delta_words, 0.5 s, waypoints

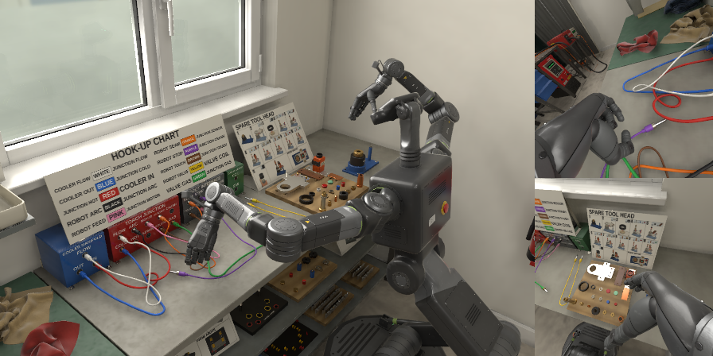R 405 643 1771, -15 79 -60, -70 34 63, 96, tips 15 -12 123, 21 106 124, 4 106 125, -13 107 122, -28 104 102. L -214 904 1141, -21 98 6, 25 0 97, 8, tips 18 -30 107, 18 -64 108, 7 -43 75, -10 -40 66, -21 -39 60. Base. Camera 974, 1 47 88, 100 -2 0

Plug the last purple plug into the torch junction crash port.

R right 0 tipaway 0t500500500 L left 9 down 18 away 2 tipaway 0t500500499i500500500m500500500r500499500l500500500 B500500500
